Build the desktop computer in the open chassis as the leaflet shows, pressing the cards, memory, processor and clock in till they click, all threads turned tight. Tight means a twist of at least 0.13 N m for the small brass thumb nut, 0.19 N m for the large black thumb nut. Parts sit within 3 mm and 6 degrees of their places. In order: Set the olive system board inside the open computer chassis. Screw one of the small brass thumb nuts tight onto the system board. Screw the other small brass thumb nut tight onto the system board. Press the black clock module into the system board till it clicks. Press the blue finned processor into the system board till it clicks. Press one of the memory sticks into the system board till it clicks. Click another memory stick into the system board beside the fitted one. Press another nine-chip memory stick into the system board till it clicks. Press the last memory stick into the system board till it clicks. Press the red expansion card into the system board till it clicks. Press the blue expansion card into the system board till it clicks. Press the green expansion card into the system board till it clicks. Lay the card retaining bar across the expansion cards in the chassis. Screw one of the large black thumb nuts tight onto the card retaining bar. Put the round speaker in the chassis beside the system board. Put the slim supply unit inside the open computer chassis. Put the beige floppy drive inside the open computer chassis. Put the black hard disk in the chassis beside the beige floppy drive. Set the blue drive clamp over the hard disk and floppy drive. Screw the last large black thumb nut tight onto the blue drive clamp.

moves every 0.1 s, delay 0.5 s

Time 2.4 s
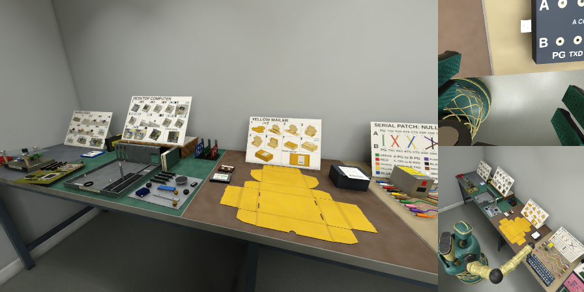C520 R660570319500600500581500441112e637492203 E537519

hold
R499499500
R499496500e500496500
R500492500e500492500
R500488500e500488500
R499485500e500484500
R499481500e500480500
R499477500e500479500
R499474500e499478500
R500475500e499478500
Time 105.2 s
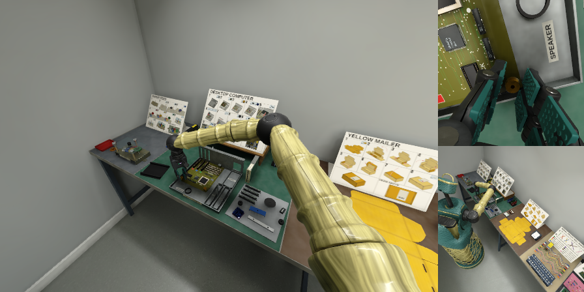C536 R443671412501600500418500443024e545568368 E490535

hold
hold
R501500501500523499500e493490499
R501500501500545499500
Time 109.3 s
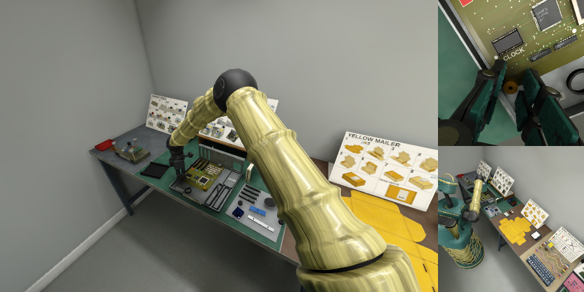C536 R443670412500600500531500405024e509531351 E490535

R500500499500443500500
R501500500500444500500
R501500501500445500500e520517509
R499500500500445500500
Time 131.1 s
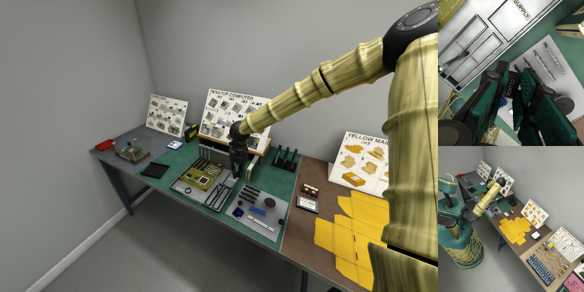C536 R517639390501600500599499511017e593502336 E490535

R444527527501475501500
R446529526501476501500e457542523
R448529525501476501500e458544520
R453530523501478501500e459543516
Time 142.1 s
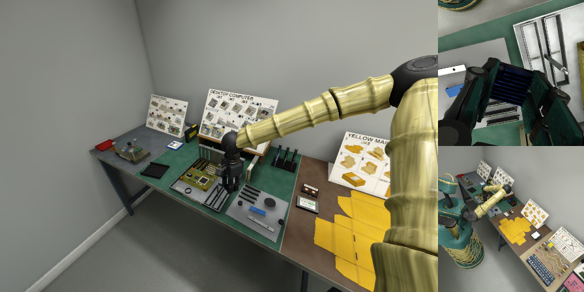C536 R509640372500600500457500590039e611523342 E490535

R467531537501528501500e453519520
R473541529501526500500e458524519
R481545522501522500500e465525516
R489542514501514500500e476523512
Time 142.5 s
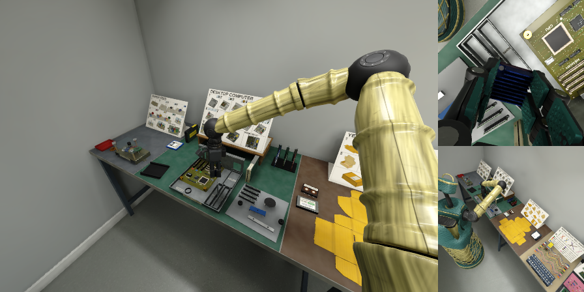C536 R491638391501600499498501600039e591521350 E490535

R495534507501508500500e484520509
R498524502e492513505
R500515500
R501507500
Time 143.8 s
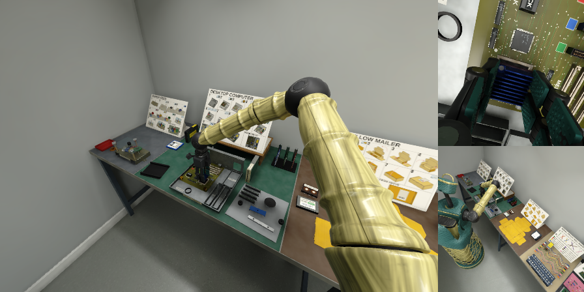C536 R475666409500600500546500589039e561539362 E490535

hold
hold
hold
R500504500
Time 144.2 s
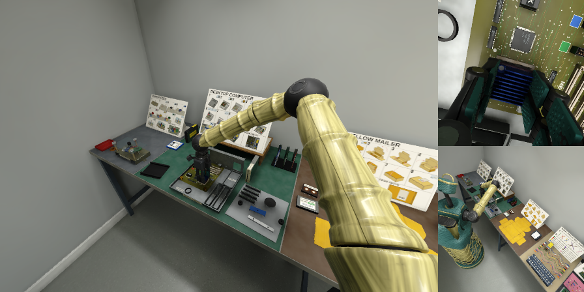C536 R475669409500600500547500588039e561540363 E490535

R500507500
R500510500
R500514500e501510503
R501516500e501511503
R501518499
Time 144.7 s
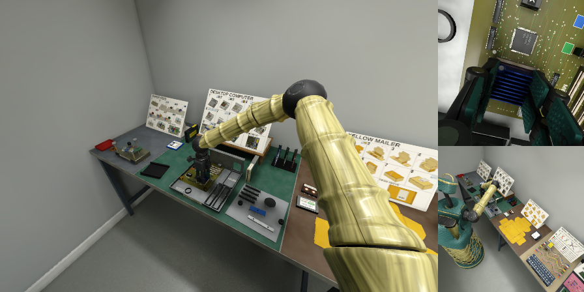C536 R475670409500600500547500588039e560540363 E490535

R500519499
R501519499
hold
R500519499
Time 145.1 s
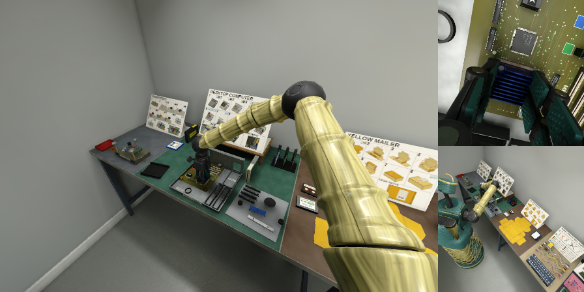C536 R475671409500600500547500588039e560542364 E490535

R500518499
R500513499
R500508499
R500502499
R500497499
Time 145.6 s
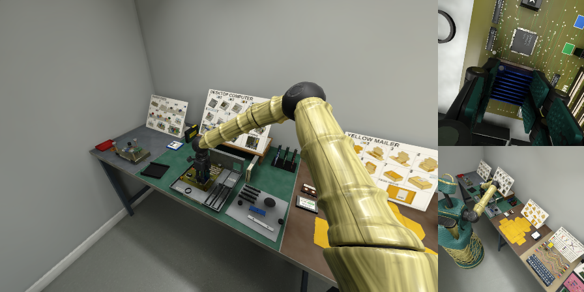C536 R475671410500600500547500588039e560542364 E490535

R501496499
hold
hold
R500496499500500500511
hold
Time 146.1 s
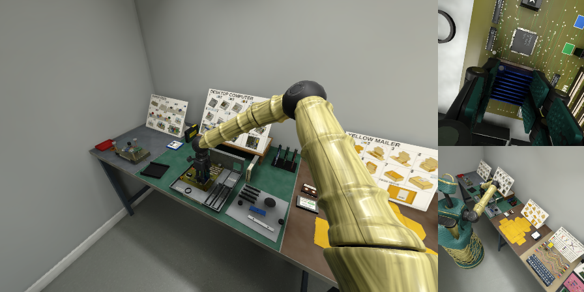C536 R475670409500600500547500588039e560541363 E490535

hold
hold
R500498500
R500493500
R499484500
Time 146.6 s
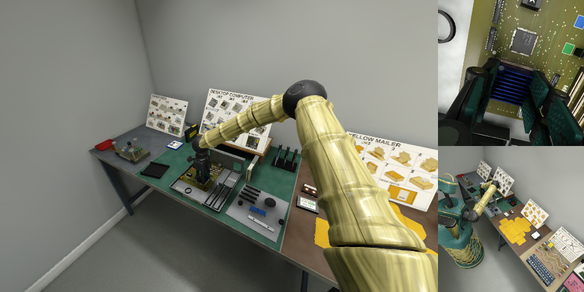C536 R475670408500600500547500588039e560541363 E490535

R499475500e506489496
R499474500e508488495
R501480500e507490496
R501488500
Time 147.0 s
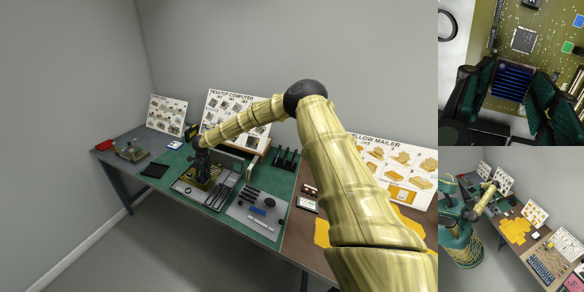C536 R475669408500600500547500588050e561540363 E490535

hold
hold
hold
hold
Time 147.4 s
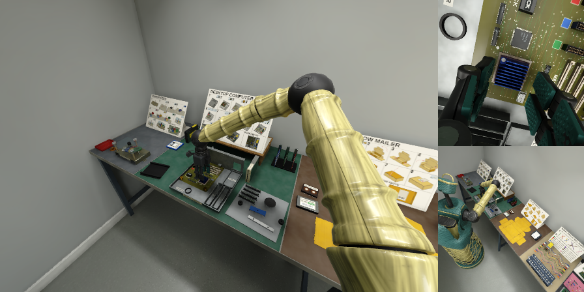C536 R475660409500600500547500588050e563535361 E490535

R502495498500497500540
R505489496500493500540
R511480493500487500540
R518472488500481500522
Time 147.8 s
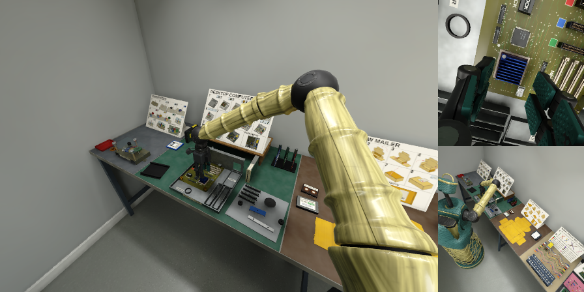C536 R475657409500600500547500588050e564534360 E490535

R529468482500473500500e543486486
R540469476500466500500e555488482
R549478470500464500500e561492479
R554489467499464500500e563498477
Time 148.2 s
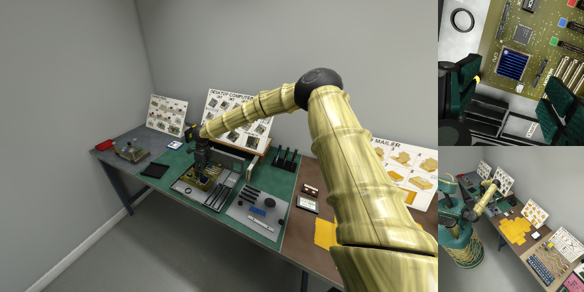C536 R477654407500600500541500591091e566532360 E490535

R556500465499463499500e562505476
R555509466499463499500e560511476
R552520468499464499500e554517478
R547528471499466499500e546521481
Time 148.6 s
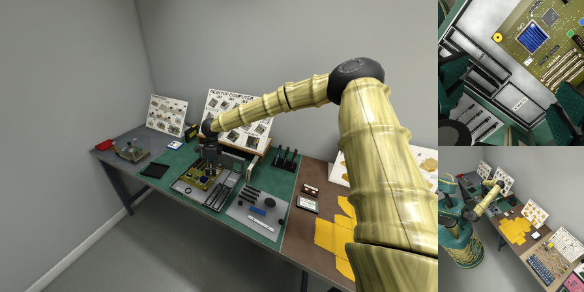C536 R491641399500600501498499600100e583526354 E490535

R537530477499472499500
R526528484500478499500
R515520490500485500500
R508512494500492500500
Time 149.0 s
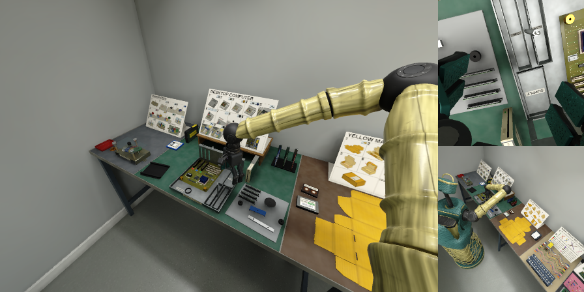C536 R515642385499600501446499584100e610527344 E490535

R504505497500496499500
hold
hold
hold
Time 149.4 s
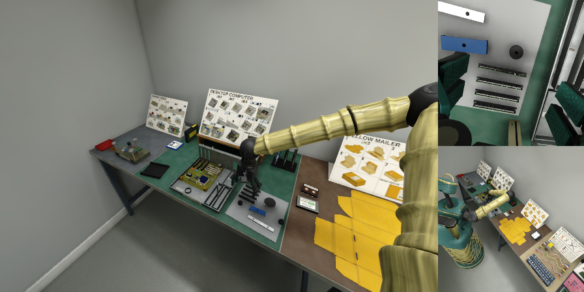C536 R530654376499600500417499556100e626535338 E490535

hold
R499504500
R499509500e499507504
R499517499
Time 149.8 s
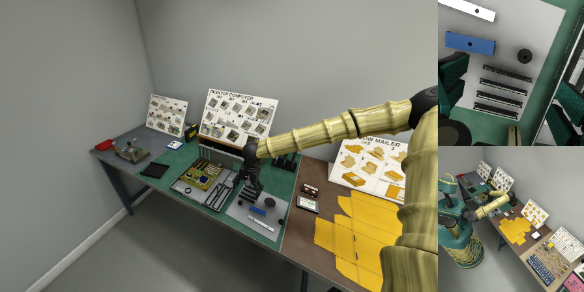C536 R532656375500600500414500552100e628536337 E490535

R499524499
R500524499500501500500
R500521499
R500517500e496511506
R500514500e497510505
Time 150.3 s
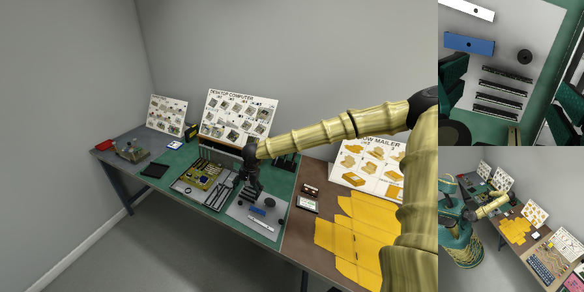C536 R532658375500600500414500552100e627538338 E490535

R500511500e497508504
R499508500
R499505499
hold
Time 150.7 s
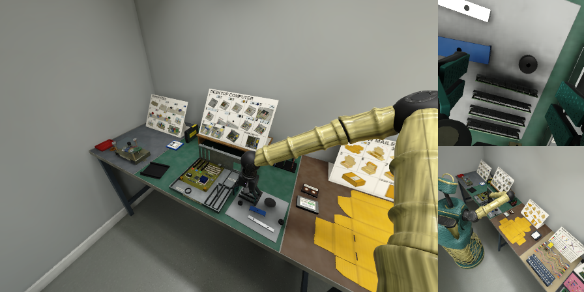C536 R532668375500600500415500552100e624542341 E490535

hold
R500499500500500500484
hold
hold
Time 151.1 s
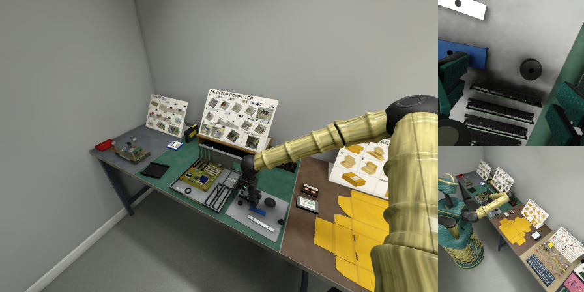C536 R532674375500600500415500553100e623545343 E490535

hold
hold
R500500499500500500495
hold
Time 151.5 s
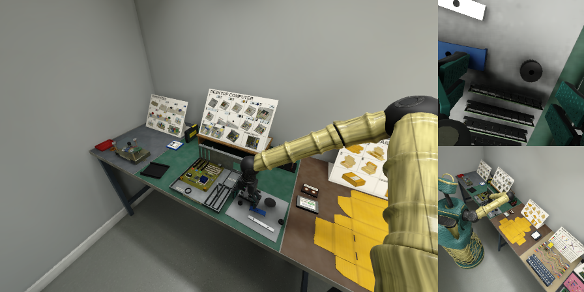C536 R532674375500600500415500553099e623545343 E490535

hold
R499500500
R499499500
R499495500
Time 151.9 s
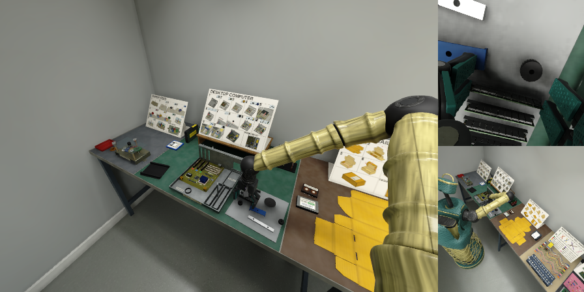C536 R532674375500600500415500553088e623545343 E490535

R500489499
R500480499
R499472500e507488491
R496462505e506486490
R492455511499499500490e502482491
R485451520e493480497
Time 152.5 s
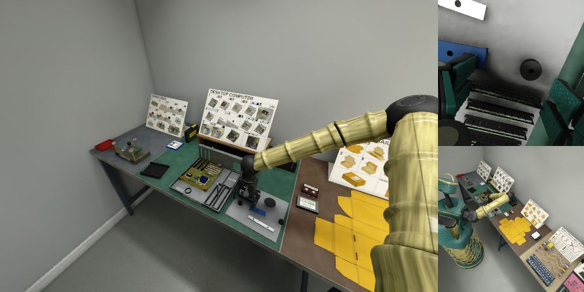C536 R532672375500600500415500553088e624544343 E490535

R478452529500499500500e482480504
R472460538500499500500e474484511
R468469544500498500500e467490517
R466480548e461497522
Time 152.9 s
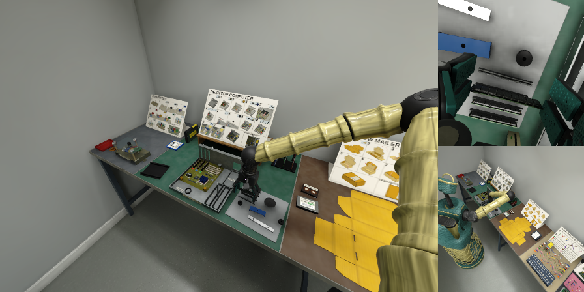C536 R531659376500600500415500552088e626539339 E490535

R464488550501499500500e457502525
R463493551501499500500e455506525
R463494552501499500500e454509524
R463495552501498500500e452512523
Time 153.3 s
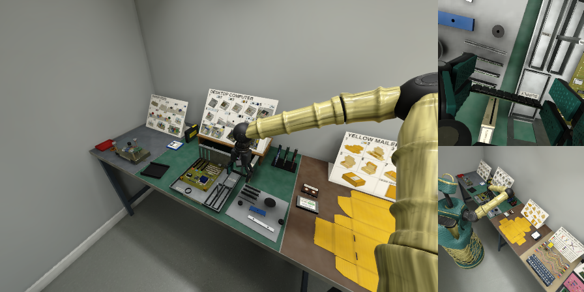C536 R521640390500600499414500551087e620531341 E490535

R465499550e453515521
R470515541500499501500
R479533529499499502500
R490547515498500503500
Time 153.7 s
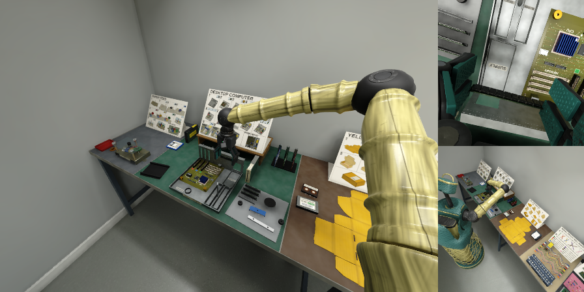C536 R505634412500600499413501549087e601531350 E490535

R498553504497500503500e494536511
R501549500497500503500e499533508
R501539499497500502500e498527506
R500526499498500501500
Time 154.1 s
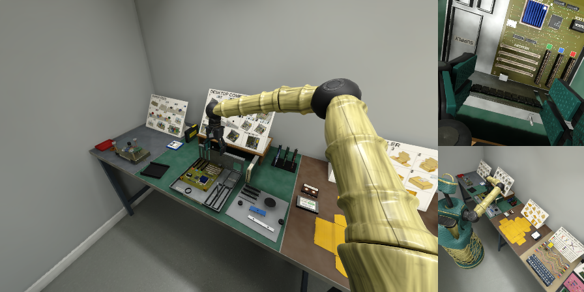C536 R491637431500600497412501547087e581539360 E490535

R500515499
R501506499
hold
R500500500
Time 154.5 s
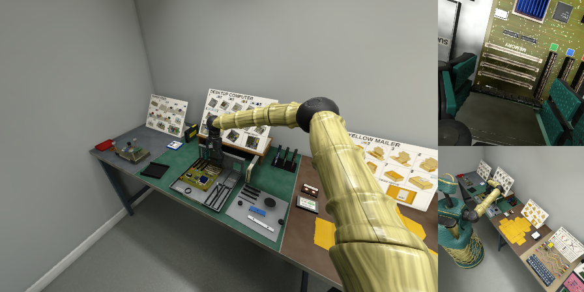C536 R489658433496600492412500547087e575553364 E490535

hold
R500500500
R502502502
R503506504501500499500
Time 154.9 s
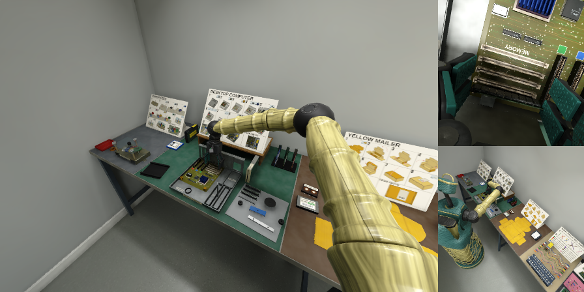C536 R489664433495599491412500547087e574558366 E490535

R502509504
R501510502501500499500
R501509500
R500508499
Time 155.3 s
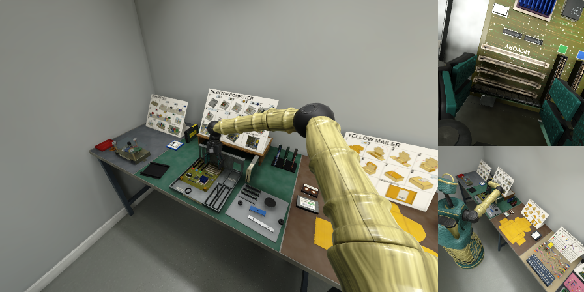C536 R489664433495599491412500547087e574558366 E490535

R500505500
hold
hold
hold
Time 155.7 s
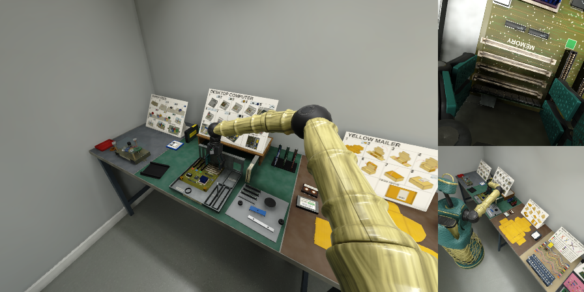C536 R490668435497600492412501547087e573560366 E490535

hold
R500503500
R500507500
R499509499
R500510499
R500514499e500510501
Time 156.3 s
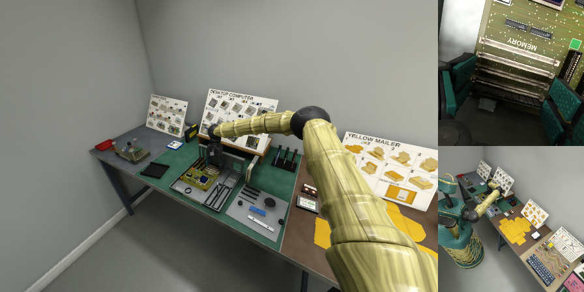C536 R490670435497600492412501547087e573561366 E490535

R500516499e501512501
R500517500
R499517500
hold
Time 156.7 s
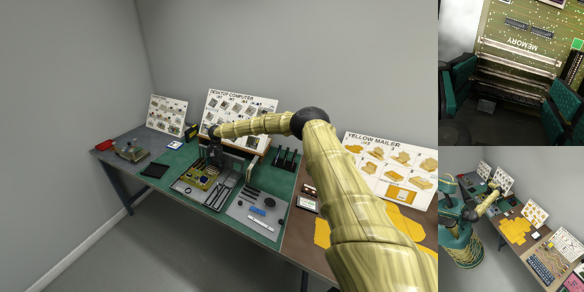C536 R490671435496600492412500547087e572562367 E490535

hold
R499512499
R499507499
R499502499
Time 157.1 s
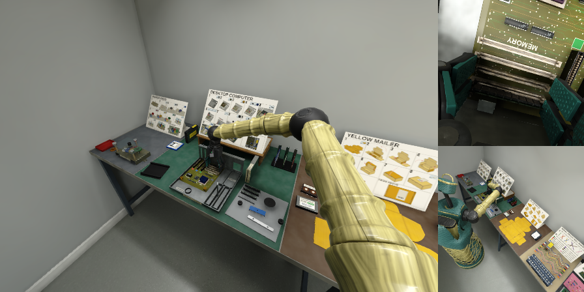C536 R490672436497600494412500547087e572563368 E490535

R499498499
R500497499
R500497499500500500500
hold
R500499500
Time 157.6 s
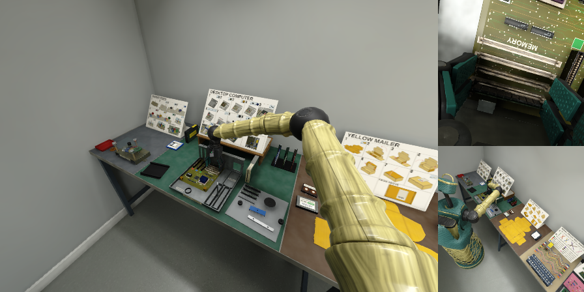C536 R490671435497600493412500547087e572562367 E490535

hold
hold
R500497500
R500493500
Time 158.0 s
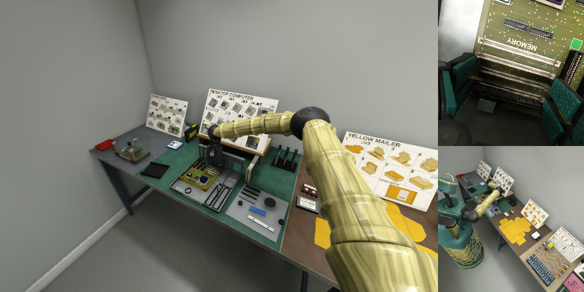C536 R490671435497600492412501547087e573561366 E490535

R500489499
R500487499
R500488500
R499491500
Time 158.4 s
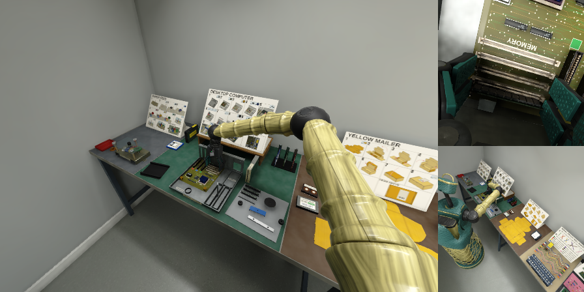C536 R490671435496600492412501547087e573561366 E490535

R499496500
hold
hold
R498500495e504504500
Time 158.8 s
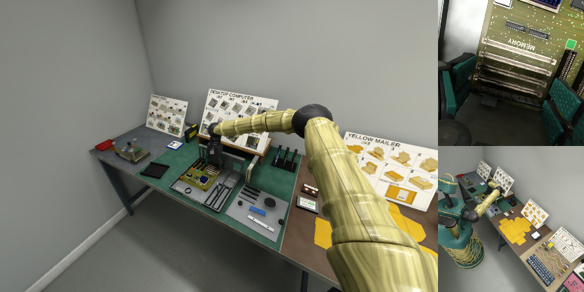C536 R490667435496600492412501547087e574559366 E490535

R495500491499500501500e503502500
R494500490e502498499
R494499491499499501500e502498499
R497500493
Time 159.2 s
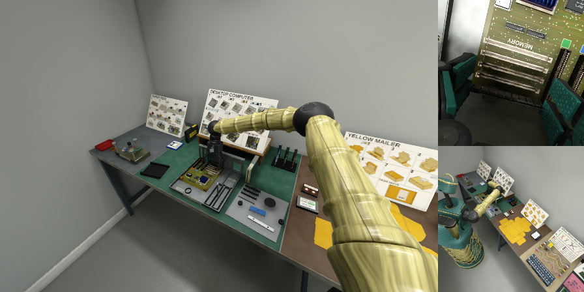C536 R490664435496600492412501547087e574557366 E490535

hold
R500499500
hold
hold
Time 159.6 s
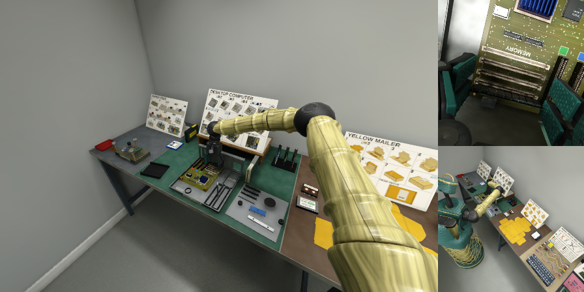C536 R489664432496600491412500547087e575558365 E490535

hold
R501502502500501500500
R502505504499501500500
R502508506
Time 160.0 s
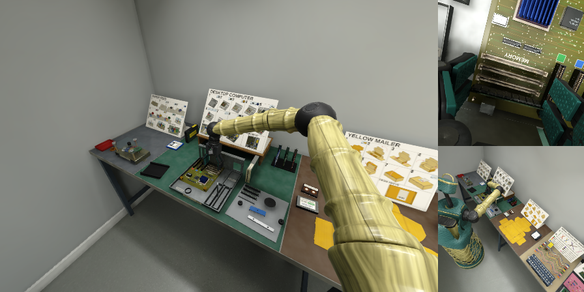C536 R488664430495599491411500546087e575557365 E490535

R502509507499501500500
R502509504
R501509501500500500500
R500508499
R499509499
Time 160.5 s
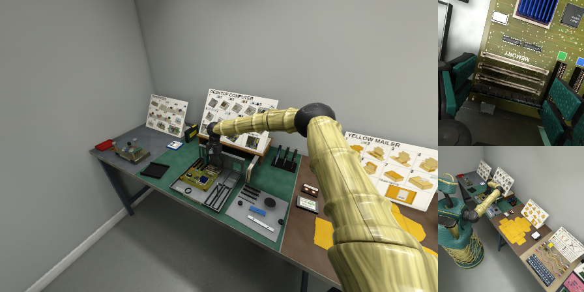C536 R489665431495599490412500547087e575559366 E490535

R499507500
hold
hold
R498508500
